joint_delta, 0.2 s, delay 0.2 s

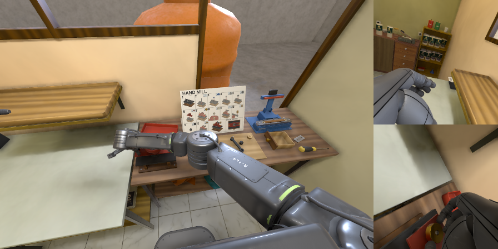R joints 67 -17 -90 54 38 -73 57, 522 184 108, -6 -20 -98, 94 31 -12, 18, tips 14 18 90, 14 61 92, 5 37 62, -8 34 55, -18 33 50. L joints 13 142 -4 142 -111 78 6, 398 421 481, 79 25 -56, 30 -95 0, 81, tips 13 10 103, 18 -89 104, 3 -89 105, -11 -90 102, -24 -88 86. Torso joints 776. Base. Head -9 46. Camera 133 -10 668, 69 -11 -72, -15 -99 0

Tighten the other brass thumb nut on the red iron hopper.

R548523515562539456503500t500500500i500500500m500500500r500500500l500500500 L500500500500500500501500 B500500500
